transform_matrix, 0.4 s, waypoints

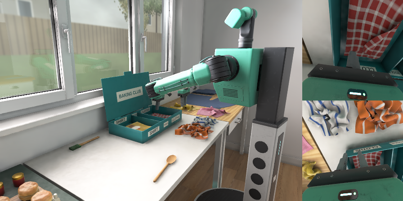R 478 -16 141, 0 -1 -100, -18 98 0, 34. L 701 44 76, 14 3 -99, -20 98 0, 0. Base. Camera -438 1191 543, 70 -67 -24, -69 -73 0
right matrix: -0.983 -0.181 -0.003 0.478 -0.181 0.983 -0.006 -0.016 0.004 -0.005 -1.000 0.141; gripper: 0.034
left matrix: -0.970 -0.199 0.139 0.701 -0.197 0.980 0.030 0.044 -0.142 0.001 -0.990 0.076; gripper: 0.000
base: 0.000 0.000 0.000

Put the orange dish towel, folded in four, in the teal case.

right matrix: -0.989 -0.148 -0.005 0.465 -0.148 0.989 -0.005 -0.008 0.005 -0.004 -1.000 0.133
left matrix: -0.970 -0.200 0.137 0.688 -0.199 0.980 0.022 0.053 -0.139 -0.006 -0.990 0.044
